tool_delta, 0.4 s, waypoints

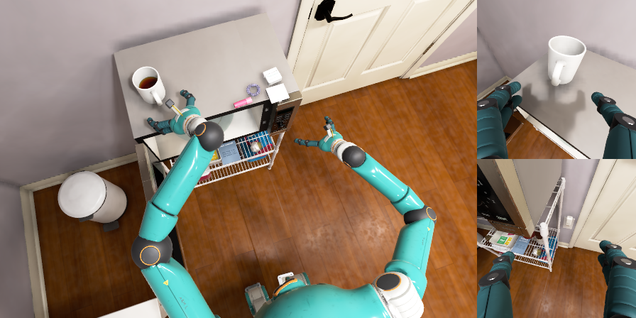R 294 1127 458, -37 66 66, 83 -7 55, 126, tips 0 -75 146, 12 74 147, -12 74 147. L -206 826 407, -58 56 59, 68 -8 73, 109, tips 0 64 146, 12 -63 147, -12 -63 147. Camera 1198, 0 96 29, 100 0 0

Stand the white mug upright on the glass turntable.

R500500499499501500499t500501500i500500500m500500500 L508515515496509513499t500500500i500500500m500500500
